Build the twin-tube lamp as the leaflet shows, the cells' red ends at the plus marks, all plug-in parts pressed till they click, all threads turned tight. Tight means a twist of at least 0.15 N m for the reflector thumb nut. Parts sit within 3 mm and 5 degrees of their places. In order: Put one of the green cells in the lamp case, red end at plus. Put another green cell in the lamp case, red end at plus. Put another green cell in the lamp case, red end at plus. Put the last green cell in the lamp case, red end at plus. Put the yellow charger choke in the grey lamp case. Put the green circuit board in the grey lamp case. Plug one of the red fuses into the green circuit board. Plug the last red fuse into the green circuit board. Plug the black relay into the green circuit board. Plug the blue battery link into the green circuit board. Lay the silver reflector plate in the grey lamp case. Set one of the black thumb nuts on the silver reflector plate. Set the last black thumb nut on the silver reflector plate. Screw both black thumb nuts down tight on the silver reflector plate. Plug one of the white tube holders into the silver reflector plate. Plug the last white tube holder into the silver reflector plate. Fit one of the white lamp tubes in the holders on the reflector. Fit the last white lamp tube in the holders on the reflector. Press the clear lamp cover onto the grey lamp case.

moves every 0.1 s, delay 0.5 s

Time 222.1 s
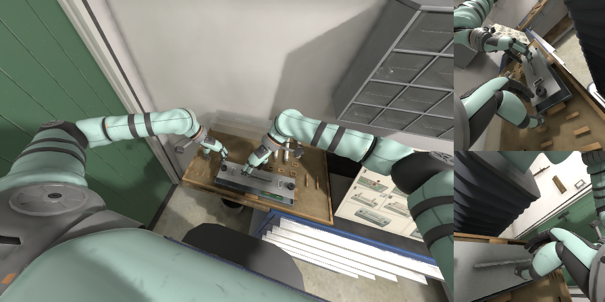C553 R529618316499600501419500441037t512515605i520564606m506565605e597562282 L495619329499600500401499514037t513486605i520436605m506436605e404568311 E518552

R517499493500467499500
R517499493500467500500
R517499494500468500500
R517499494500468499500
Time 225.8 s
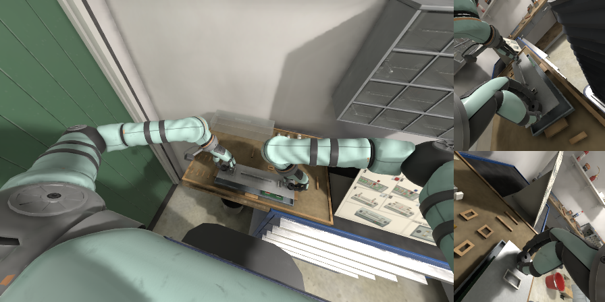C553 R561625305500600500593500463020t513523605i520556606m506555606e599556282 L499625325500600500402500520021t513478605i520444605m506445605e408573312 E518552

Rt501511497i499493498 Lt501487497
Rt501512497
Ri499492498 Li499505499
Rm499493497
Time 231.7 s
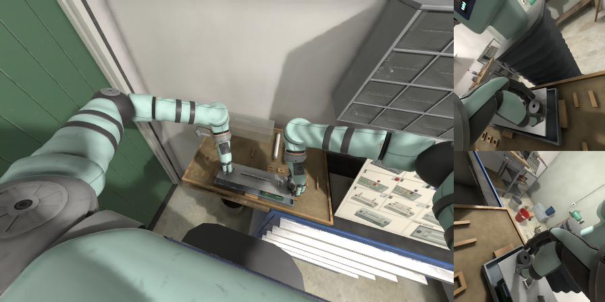C553 R561625305498600499529500404031t513518604i520562605m505561605e601553281 L500625325499600500448499585031t512482605i521439605m506439605e426556325 E518552

R501499499501491500500 L502498497500491499500
hold
hold
hold
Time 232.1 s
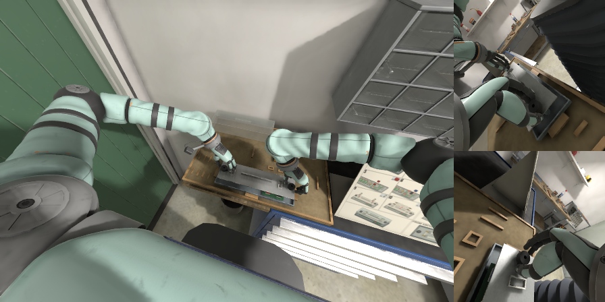C553 R562625305500600499588500452031t513518604i520562605m505561605e599555283 L500625325499600500404499528031t512482605i521439605m506439605e415549321 E518552

hold
L500498497
R500498498 L500498497
hold
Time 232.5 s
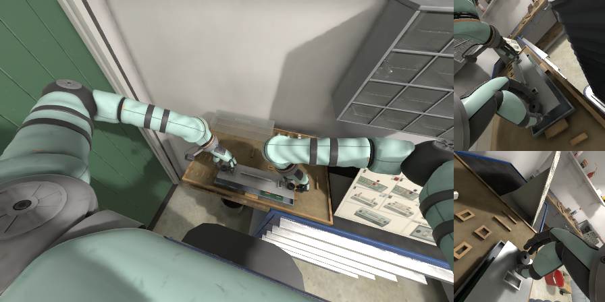C553 R561626305500600500591500459031t513518604i520562605m505561605e598555282 L500625325500600500402500520031t512482605i521439605m506439605e413548321 E518552

hold
hold
Rt500504500i500495500m500495500 Lt500493500i499506500m500505500
L500499498500501500500
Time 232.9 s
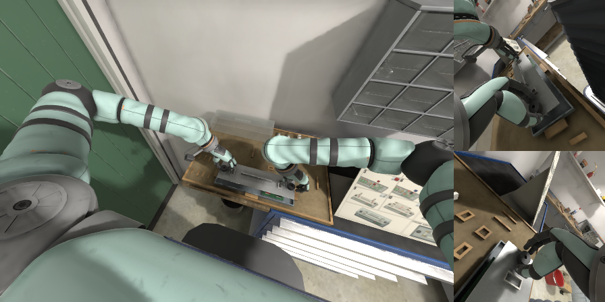C553 R561625305500600500591500459031t513518604i520562605m505561605e598555282 L500625325500600500402500520031t512482605i521439605m506439605e414548321 E518552

Ri500495500m500495500 Lt500493500i500506500m500506500
R500499498500501500500t500503500i500494500m500495500 Lt500499500i500506500m500506500
Rt500503500i500495500m500495500 Li500506500m500503500
Ri499499500m500495500 L501498498500501500500t501492498i499503499m500503499
R500499499500501500500t500501500i499497499m500499499 Lt502484496i499504498m499505498
R500499499500505500500t501508498i499495498m500497498 L499499499500504500500t502481494i499505497m499506497
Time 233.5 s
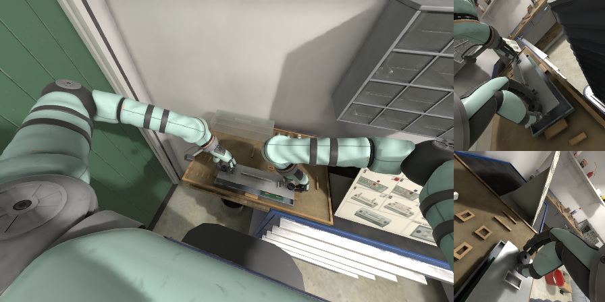C553 R561625305500600500591500459024t513521604i520557605m505557605e598555282 L499625325500600500402500521022t512477605i520444606m506443605e413548321 E518552

R500499499500522500500t501511497i499493498m500495497 L500499499501520501500i499506498
R500499499500541500500t501511497 L501499499501537500500i499508498m500507497
R500499499500549500500t501511497i499493498m499494498 L501498498499546500500t501483495
R501498499500550500500t502512497i499492498 L502498498499550500500
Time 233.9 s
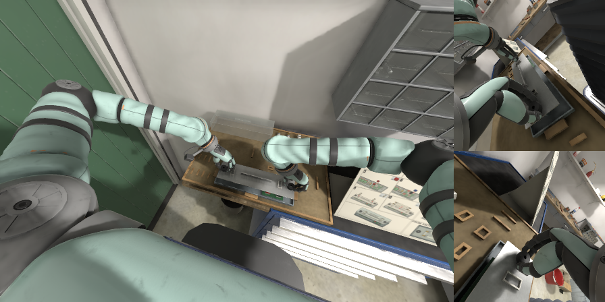C553 R561625305500600500591500458019t513522604i520555606m505553606e598555283 L499625325500600500402500522019t512478605i520447606m506445606e413548321 E518552

R501498498500550500500t502514496i498491497m499493497 L502498498500552500500
R501499498501551500500 L501498497501552500500e542504512
R501499498501551501500t502515496i498490498m500492498 L501498497501552501500
R501498498500550501500m500493498 L502498498500552501500
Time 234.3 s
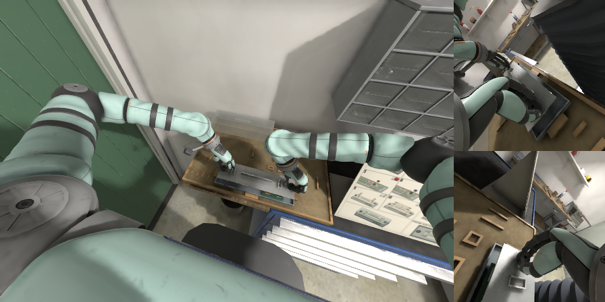C553 R561626305500600500565500424017t512524604i520554605m506553605e598553283 L499625325500600501418500557017t513475604i520446605m505445605e419554323 E518552

R501498498500550501500 L501498498500552501500
R501499497500550500500 L501498497501552501500e538495503
R501499497500551500500 L501499497501552501500
R500499497501551500500 L500498498501552500500t498483494
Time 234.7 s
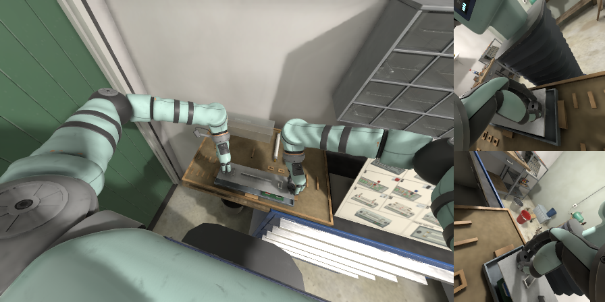C553 R561625305501600500492500400016t512524604i520553605m505552604e605553278 L499625324501600500483500598017t513475605i520447605m505445605e436556327 E518552

R500499497501550500500 L500498498501552500500
R501499497501550500500t504516495i499492497e521490471 L500499498501551501500
R501500498501550500500 L500498498501552501500
R500500497501546500500e509476487 L500498498501549500500
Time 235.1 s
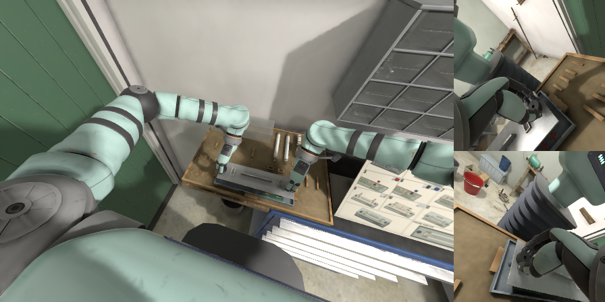C553 R561625305501600499424500435016t511523604i520552606m505552605e617553267 L499625324501600499558500581017t514475605i520446606m505446605e451555328 E518552

R500499496501528501500 L500498498501530500500
R499498497501509501500
R499499497
L499498498500500500500
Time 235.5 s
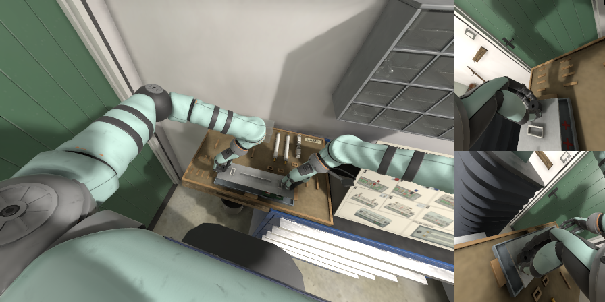C553 R561626305501600499400501507016t511524604i520553606m505552605e626549255 L499625324500600499599500516016t513475605i521446606m505445605e456556328 E518552

Rt505515496i498490497 L499498498
hold
hold
hold
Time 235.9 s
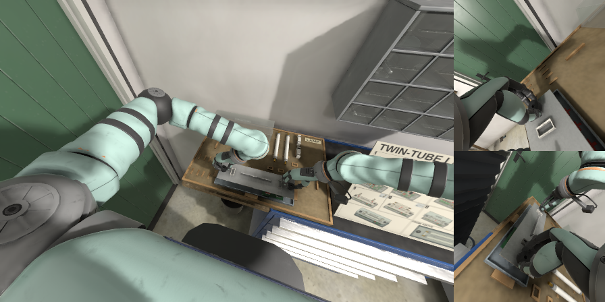C553 R561626305500600500409500541016t511524604i521553606m505552605e627544253 L499625324500600500598500480016t513474605i521446606m505445605e456557328 E518552

hold
hold
hold
Lt498485495i498509497m500508497
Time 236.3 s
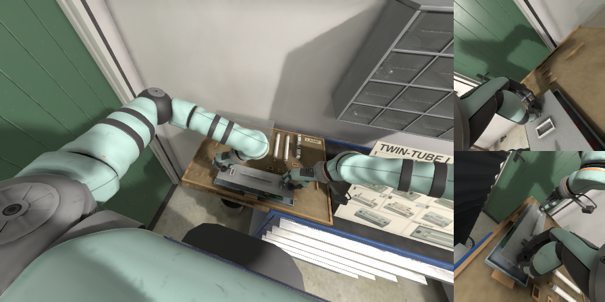C553 R561626305499600500409500541016t512524604i521553606m505552605e627544253 L499625324500600499598500480016t513474604i521446606m505445605e456557328 E518552

Rt505514496i498491497 Lt498486495
Rt502507499i499495499m500497499 Lt499493498i499504499m500504499
Rt499500500i501500500m500501500 Lt501500500i500499500m500499500
Rt500499500i500501500 Lt500501500
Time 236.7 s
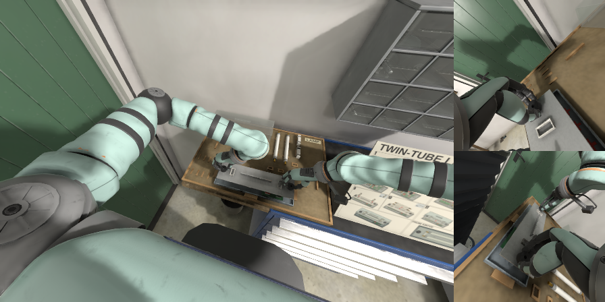C553 R561626305499600500409500541016t512524604i521553606m505552605e627544253 L499625324500600499598500480016t513474604i521446606m505445605e455557328 E518552

R500499498500498500500t500499500i500502500m500502500 L499498498501499500500t500501500i500498500m500498500
R500500498500486499500t501498500i499502500m500502500 L498498498501485500500t499502500i500498500m500498500
R500500498500468499500t500497500i500503500m500503500 L499499498500465499500t500503500i500497500m500497500
R499499499500456500500t501495500i500507499m500507499 L499499500500453499500t500507500i500495500m500495500
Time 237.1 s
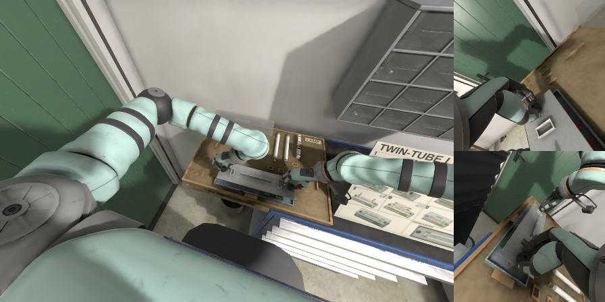C553 R561626305499600500409500541017t512523604i520554606m505553605e627544253 L499625324500600499598500480017t513475605i521445606m505445606e456557328 E518552

R498498500500450500500i499506499m501507499 L499499501500449500500t500505500i499496500m500497500
R498498500500448500500t501498500i499503499e477510531 L499499500500449500500i499498500
R498499499500449500500m501501500 L498499499500450500500
R497498499500449499500i500499500m500499500 L497498499500449499500
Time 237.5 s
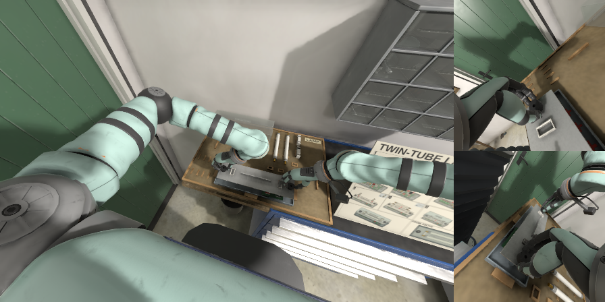C553 R561626305501600500404501526022t512521604i521557606m505556606e627549255 L499625324500600500600500497023t513478605i521443606m505442606e456555329 E518552

R498498499500448499500m500498500e468500532 L498498499500449499500
R499498499500448498500 L498499499499449499500
R499498499500448498500 L498499499500449499500
R499499499501448498500 L499499499500450499500
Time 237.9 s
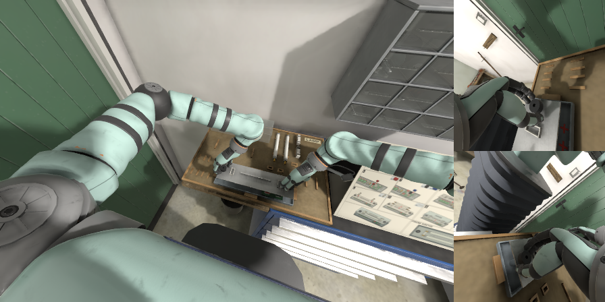C553 R561626305499600500412499453032t513518604i520562605m505563605e618554266 L499625324500600501574500568031t513483605i520438606m505439606e451554329 E518552

R500499499501448499500 L499499498500450499500
R501499498501448499500 L499498498500449499500
R501498499501448498500 L500498498500449499500e464492488
R501498499501449498500 L500499498500449499500
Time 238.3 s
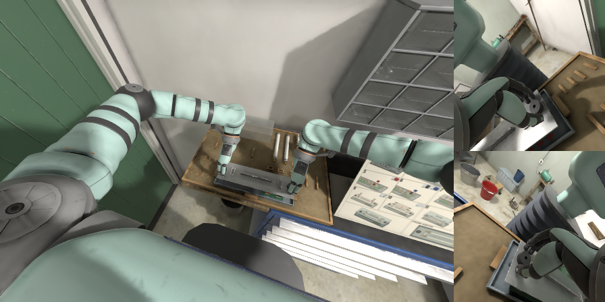C553 R561626305499600500472499404031t513517604i520561605m505561605e605554278 L499625324500600500504500600032t513483605i520438606m505439606e437555328 E518552

R501499499501449499500 L500499498501450500500
R500499499501462500500 L501498498501464499500
R501499499501484500500 L502497497500485498500
hold
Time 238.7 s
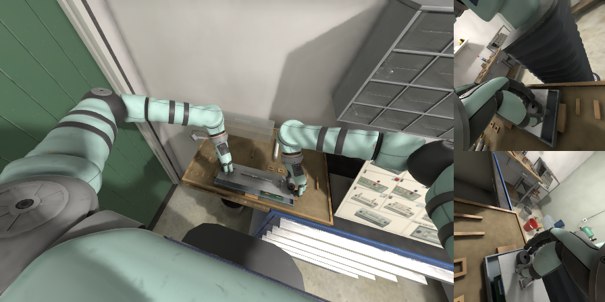C553 R561626305499600499549500413031t513517604i520561605m505561605e598554282 L499625324499600500432499574032t513483605i520438606m505439606e420554323 E518552

hold
L500499498
hold
Rt500503500i500497500m500497500 Lt500495500i500505500m500504500
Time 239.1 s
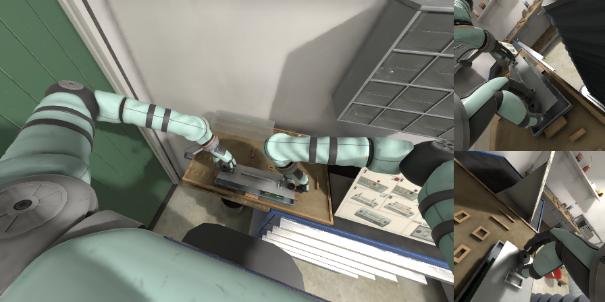C553 R561625305500600500591500459031t513517604i520561605m505561605e599556282 L499625325500600500402500521032t513483605i520438606m505439606e414548321 E518552

Rt500505500i500496500m500496500 Lt500493500i500507500m500506500
Ri500496500m500496500 L501498499500501500500i500507500
Rt500504500i500495500m500496500 Lt500495500i500507500m500506500
R501499499500501500500t500504500i500496500m500496500 Lt500500499i500507499m500506499
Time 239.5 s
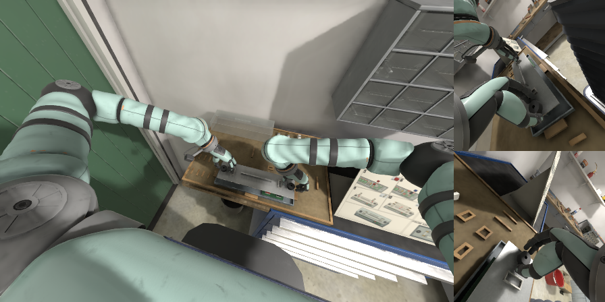C553 R561626305500600500591500459031t513517604i520561605m505561605e598556282 L499625324500600500402500520032t513483605i520438606m505439606e413548320 E518552

Rt500499500i500495500m500496500 L500499499501501500500t500497499i500503499m500502499
Ri500499500m500496500 Lt500490497i499504498m500503498
R500499498500501500500t501505499i500499500m500499500 Lt501484495i499507497m500506497
R500499499500506500500t501513497i499497499m500498499 L500499499500505501500t501482495i498508498m500508497
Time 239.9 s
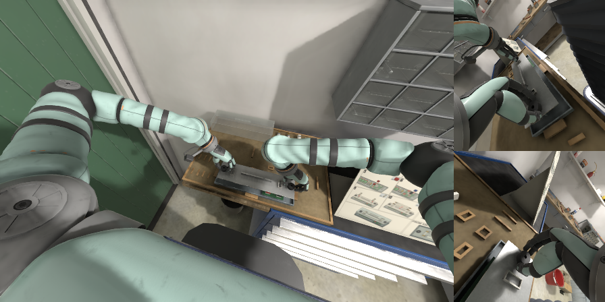C553 R561625305500600500591500459023t513522604i520557605m505557605e599556282 L499625325500600500402500521021t513477605i520445606m505444606e413548321 E518552

R500499499500524500500t502518495i499493498m500495498 L500499499500522501500i498508498
R500499499500542500500t502517495m499494497 L500499498500538500500
R501499499500550500500t502517495i499492498m499493497 L501499498499547500500i499509497
R501498498500551500500 L501498499500551500500t501485495
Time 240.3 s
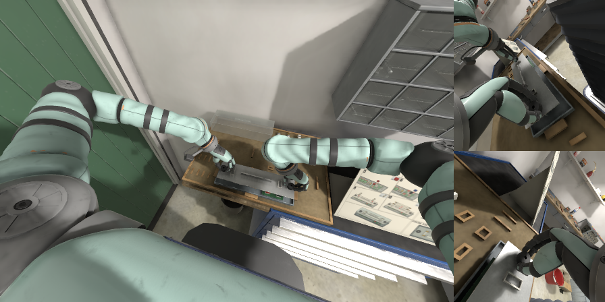C553 R561626305500600500591500458021t512521605i520554605m505554605e598556282 L499625325500600500402500522018t513477604i520447605m505445605e413549321 E518552

R501498498500551500500 L501498498500551500500e539506513
R501499498500551500500 L501499498500551501500
R501499498500551500500 L501499497501552501500
R501498498500551501500 L501498497501552501500
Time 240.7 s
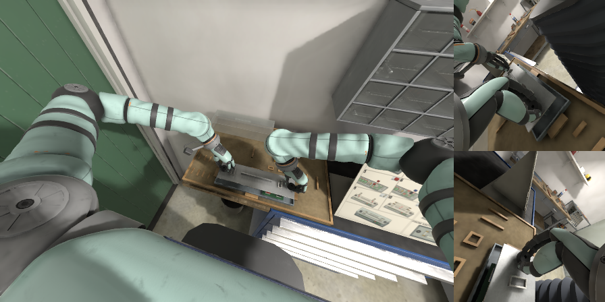C553 R561626305500600500564500423017t512524604i520554605m505554605e598553283 L499625324500600500419500559017t513475604i520447606m505445606e420554323 E518552

R501498498501552501500 L501498498501551501500e542496505
R501499497501552500500 L501498498501551501500
R500499497500551500500e529499470 L500498497501552501500t498483495
R500499498500551501500 L500499498501552501500
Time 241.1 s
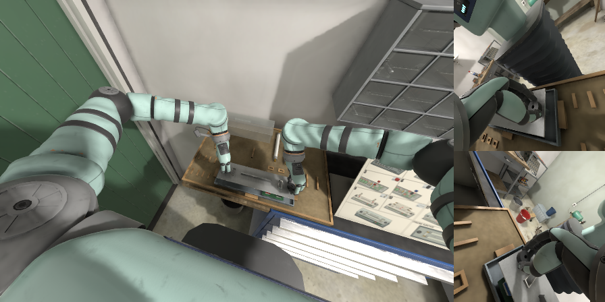C553 R561626305501600500491500400017t512524604i520554606m505553605e605553278 L499625324501600499485501599016t514476604i521448605m505446605e436556327 E518552

R500499498501551501500e525494469 L500499498501552500500
R500499498501551500500 L500498497501552500500
R500499498500551500500 L500498498501552500500
R500499498501546501500t504516495i499491497e508477488 L500499498501547500500
